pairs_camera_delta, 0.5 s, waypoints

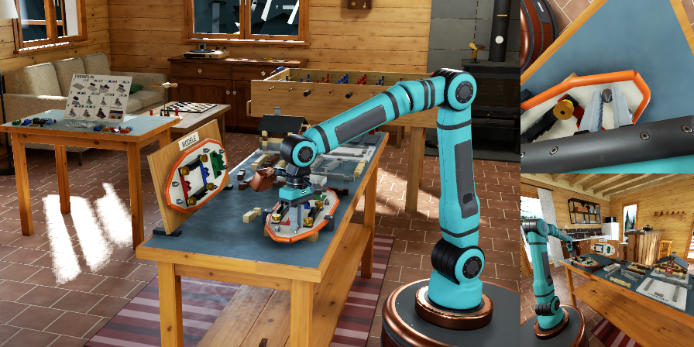R 106 150 1858, -1 96 29, -67 21 -71, 15. Base. Camera 735, 0 -96 -28

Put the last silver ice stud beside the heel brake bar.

position x=+0 y=+11 z=+3 grip=-15 | base forward=+0 left=+0 turn_left=+0.0
